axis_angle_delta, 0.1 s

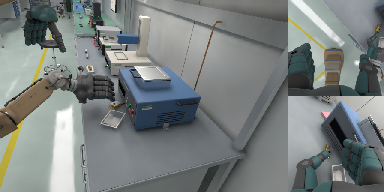R 690 -387 899, 78 -43 -46, 0 -74 68, 46, tips 0 -37 180, 43 35 183, 14 35 183, -14 35 183, -43 35 183. L 644 -63 1103, 0 0 -100, 0 -100 0, 156, tips 0 97 180, 43 -93 183, 14 -93 183, -14 -93 183, -43 -93 183. Camera 39 -860 1388, 80 31 -52, 43 -90 11

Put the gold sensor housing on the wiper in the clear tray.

right position: 0.5 0.3 -0.1; rotation: 0.72 -0.64 -0.27 10.0; gripper: 4.6; thumb: 0.0 0.0 0.0; index: 0.0 0.0 0.0; middle: 0.0 0.0 0.0; ring: 0.0 0.0 0.0; little: 0.0 0.0 0.0
left position: 0.0 0.0 0.0
